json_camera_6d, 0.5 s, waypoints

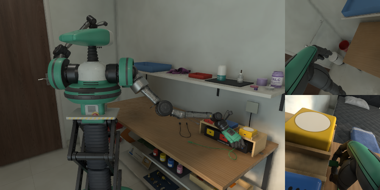R 580 315 1130, 35 84 41, 45 23 -86, 2, tips 11 35 105, 18 59 109, 6 45 63, -10 43 56, -22 42 51. L -364 -401 1536, 1 97 26, -2 26 -97, 96, tips 15 12 123, 21 -106 124, 4 -106 125, -13 -107 122, -28 -104 102. Base. Camera 636, -1 -97 -26
{"right": {"position": [0.580, 0.315, 1.130], "rotation": [0.818, -0.490, 0.301, 0.453, 0.226, -0.862], "gripper": 0.002, "thumb": [0.011, 0.035, 0.105], "index": [0.018, 0.059, 0.109], "middle": [0.006, 0.045, 0.063], "ring": [-0.010, 0.043, 0.056], "little": [-0.022, 0.042, 0.051]}, "left": {"position": [-0.364, -0.401, 1.536], "rotation": [1.000, 0.000, -0.021, -0.021, 0.258, -0.966], "gripper": 0.096, "thumb": [0.015, 0.012, 0.123], "index": [0.021, -0.106, 0.124], "middle": [0.004, -0.106, 0.125], "ring": [-0.013, -0.107, 0.122], "little": [-0.028, -0.104, 0.102]}, "base": [0.000, 0.000, 0.000]}

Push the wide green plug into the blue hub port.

{"right": {"position": [0.584, 0.310, 1.134], "rotation": [0.826, -0.490, 0.278, 0.427, 0.221, -0.877], "gripper": 0.001, "thumb": [0.020, 0.055, 0.093], "index": [0.023, 0.037, 0.093], "middle": [0.006, 0.045, 0.064], "ring": [-0.010, 0.043, 0.056], "little": [-0.021, 0.041, 0.051]}, "left": {"position": [-0.363, -0.401, 1.538], "rotation": [1.000, -0.001, -0.022, -0.021, 0.260, -0.965], "gripper": 0.096, "thumb": [0.015, 0.012, 0.123], "index": [0.021, -0.106, 0.124], "middle": [0.004, -0.106, 0.125], "ring": [-0.013, -0.107, 0.122], "little": [-0.028, -0.104, 0.102]}, "base": [0.000, 0.000, -0.001]}
